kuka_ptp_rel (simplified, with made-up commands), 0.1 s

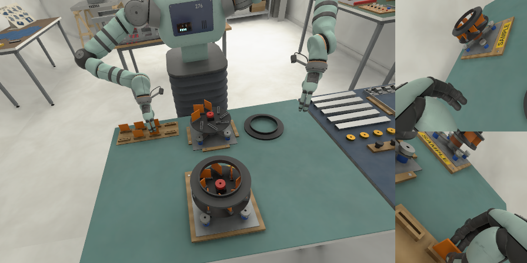R joints 25 66 -57 126 35 -75 98, 377 -254 52, 0 0 -100, 100 -1 0, 9, tips 13 28 104, 20 51 105, 6 49 106. L joints 98 75 -125 94 -64 16 162, 530 330 173, 0 0 -100, -87 50 0, 46, tips 13 -10 104, 20 -68 105, 6 -69 105. Torso joints 316. Base. Camera 1099 -88 644, -74 3 -67, 13 99 -10

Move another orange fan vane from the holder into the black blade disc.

R: PTP_REL {A1 -0.17, A2 -0.12, A3 -0.06, A4 -0.29, A5 -0.35, A6 0.33, A7 -0.11}
R: GRIP(2.0)
R: SET_thumb({thumb_x 0.0, thumb_y 1.6, thumb_z 0.0})
R: SET_index({index_x 0.0, index_y -1.6, index_z 0.1})
R: SET_middle({middle_x 0.0, middle_y -2.1, middle_z 0.1})
L: GRIP(46.2)
